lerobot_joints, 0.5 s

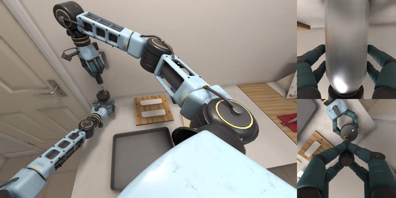R joints 93 26 -71 59 -99 109 -156, 589 -203 331, 0 -1 -100, 99 14 0, 0, tips 20 -6 131, 19 10 131, -19 9 131, -19 -9 131. L joints 62 0 -99 55 -32 -10 16, 594 -187 96, 58 -73 -35, 78 62 0, 71, tips 19 43 131, 19 -44 131, -19 -43 131, -19 43 131. Torso joints 805. Base. Head -47 49. Camera 108 -58 642, 45 -48 -76, -73 -68 0
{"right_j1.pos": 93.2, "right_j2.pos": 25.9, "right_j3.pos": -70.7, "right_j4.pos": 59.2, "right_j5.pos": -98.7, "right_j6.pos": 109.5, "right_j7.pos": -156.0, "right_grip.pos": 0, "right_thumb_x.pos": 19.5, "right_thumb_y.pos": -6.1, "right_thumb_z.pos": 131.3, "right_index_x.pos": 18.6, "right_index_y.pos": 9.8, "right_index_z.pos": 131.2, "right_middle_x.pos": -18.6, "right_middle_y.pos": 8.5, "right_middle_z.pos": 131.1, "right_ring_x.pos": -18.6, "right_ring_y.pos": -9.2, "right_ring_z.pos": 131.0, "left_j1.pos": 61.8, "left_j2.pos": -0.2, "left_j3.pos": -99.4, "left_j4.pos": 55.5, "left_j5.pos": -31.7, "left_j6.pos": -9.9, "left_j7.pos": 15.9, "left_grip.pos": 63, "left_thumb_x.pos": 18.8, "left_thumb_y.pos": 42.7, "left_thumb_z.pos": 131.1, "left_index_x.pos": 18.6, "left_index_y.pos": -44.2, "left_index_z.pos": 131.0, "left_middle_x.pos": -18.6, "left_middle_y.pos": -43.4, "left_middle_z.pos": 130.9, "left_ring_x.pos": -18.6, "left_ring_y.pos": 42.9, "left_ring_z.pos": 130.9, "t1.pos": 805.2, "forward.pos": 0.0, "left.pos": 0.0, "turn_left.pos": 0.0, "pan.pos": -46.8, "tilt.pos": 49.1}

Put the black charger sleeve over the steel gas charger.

{"right_j1.pos": 92.7, "right_j2.pos": 27.2, "right_j3.pos": -72.6, "right_j4.pos": 61.0, "right_j5.pos": -97.4, "right_j6.pos": 107.5, "right_j7.pos": -155.2, "right_grip.pos": 0, "right_thumb_x.pos": 18.9, "right_thumb_y.pos": -0.5, "right_thumb_z.pos": 129.0, "right_index_x.pos": 18.6, "right_index_y.pos": 1.9, "right_index_z.pos": 128.0, "right_middle_x.pos": -18.6, "right_middle_y.pos": -0.3, "right_middle_z.pos": 127.3, "right_ring_x.pos": -18.6, "right_ring_y.pos": -1.1, "right_ring_z.pos": 127.4, "left_j1.pos": 60.7, "left_j2.pos": -0.3, "left_j3.pos": -98.3, "left_j4.pos": 54.7, "left_j5.pos": -33.1, "left_j6.pos": -9.4, "left_j7.pos": 15.8, "left_grip.pos": 50, "left_thumb_x.pos": 18.5, "left_thumb_y.pos": 27.3, "left_thumb_z.pos": 130.2, "left_index_x.pos": 17.6, "left_index_y.pos": -19.2, "left_index_z.pos": 128.0, "left_middle_x.pos": -19.6, "left_middle_y.pos": -18.4, "left_middle_z.pos": 127.9, "left_ring_x.pos": -19.6, "left_ring_y.pos": 17.9, "left_ring_z.pos": 126.9, "t1.pos": 807.3, "forward.pos": 0.1, "left.pos": 0.1, "turn_left.pos": 0.0, "pan.pos": -46.7, "tilt.pos": 49.1}
